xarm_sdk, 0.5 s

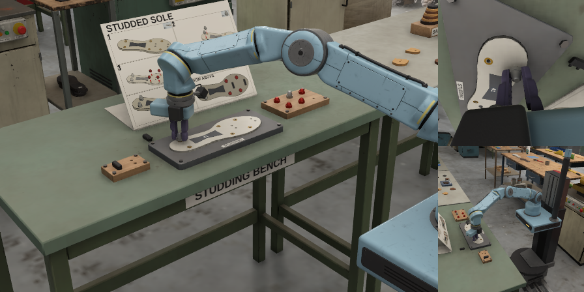R 708 274 919, 0 0 -100, 85 53 0, 15. Base. Camera -480 1065 1608, 71 -54 -45, -62 -79 -3
arm.set_servo_cartesian([707.9, 273.8, 919.4, 179.9, 0.1, 121.7])
arm.set_gripper_position(183)
base.move(0.0, 0.0, 0.0)

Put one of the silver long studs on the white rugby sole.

arm.set_servo_cartesian([705.5, 279.4, 918.4, 179.9, 0.0, 80.8])
arm.set_gripper_position(0)
base.move(0.0, 0.1, 0.0)
